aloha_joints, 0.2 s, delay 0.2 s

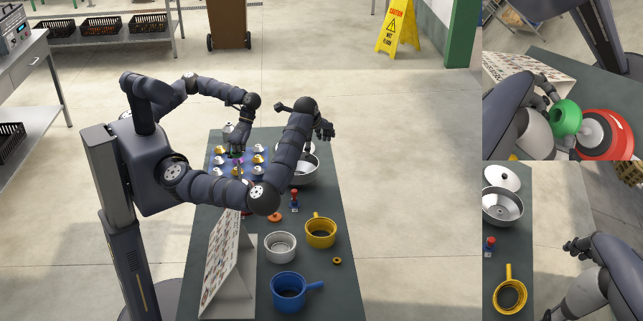R joints 116 67 -84 97 103 -81 3, 519 -322 425, 0 0 -100, 87 50 0, 96, tips 15 -12 123, 21 106 124, 4 106 125, -13 107 122, -28 104 102. L joints 98 26 -95 95 134 -86 -84, 404 45 238, -3 5 -100, 88 48 0, 32, tips 16 -15 111, 16 -79 113, 6 -45 63, -10 -43 56, -22 -42 51. Torso joints 633. Base. Camera -336 -1480 1336, 37 74 -55, 87 -49 -7
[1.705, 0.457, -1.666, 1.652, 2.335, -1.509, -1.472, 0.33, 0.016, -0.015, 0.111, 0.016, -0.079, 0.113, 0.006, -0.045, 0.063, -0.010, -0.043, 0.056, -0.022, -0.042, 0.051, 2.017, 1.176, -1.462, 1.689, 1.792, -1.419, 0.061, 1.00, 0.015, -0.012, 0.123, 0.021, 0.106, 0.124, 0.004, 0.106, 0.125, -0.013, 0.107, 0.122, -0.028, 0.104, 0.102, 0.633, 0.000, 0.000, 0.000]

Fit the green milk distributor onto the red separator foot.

[1.680, 0.416, -1.666, 1.633, 2.316, -1.481, -1.462, 0.17, 0.016, -0.020, 0.110, 0.016, -0.073, 0.112, 0.006, -0.045, 0.063, -0.010, -0.043, 0.056, -0.021, -0.042, 0.051, 2.018, 1.177, -1.461, 1.689, 1.793, -1.419, 0.060, 1.00, 0.015, -0.012, 0.123, 0.021, 0.106, 0.124, 0.004, 0.106, 0.125, -0.013, 0.107, 0.122, -0.028, 0.104, 0.102, 0.633, 0.000, 0.000, 0.000]
